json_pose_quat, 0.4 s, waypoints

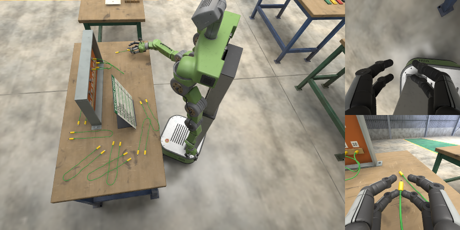R 726 -314 911, 91 26 -31, 28 -96 0, 22, tips 18 -19 147, 18 19 147, -18 4 142, -18 -14 145. L -147 274 491, -27 11 -96, 96 1 -27, 40, tips 18 28 147, 18 -28 147, -18 -28 147, -18 28 147. Base. Camera -42 848 2112, 12 -48 -87, -93 -37 8
{"right": {"position": [0.726, -0.314, 0.911], "rotation": [0.082, -0.801, -0.114, -0.582], "gripper": 0.022, "thumb": [0.018, -0.019, 0.147], "index": [0.018, 0.019, 0.147], "middle": [-0.018, 0.004, 0.142], "ring": [-0.018, -0.014, 0.145]}, "left": {"position": [-0.147, 0.274, 0.491], "rotation": [0.138, -0.703, -0.696, 0.057], "gripper": 0.040, "thumb": [0.018, 0.028, 0.147], "index": [0.018, -0.028, 0.147], "middle": [-0.018, -0.028, 0.147], "ring": [-0.018, 0.028, 0.147]}, "base": [0.000, 0.000, 0.000]}

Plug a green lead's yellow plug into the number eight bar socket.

{"right": {"position": [0.707, -0.275, 0.913], "rotation": [0.099, -0.798, -0.137, -0.579], "middle": [-0.018, -0.009, 0.135], "ring": [-0.018, -0.004, 0.142]}, "left": {"position": [-0.147, 0.275, 0.491], "index": [0.018, -0.028, 0.146], "middle": [-0.018, -0.028, 0.146], "ring": [-0.018, 0.028, 0.146]}}
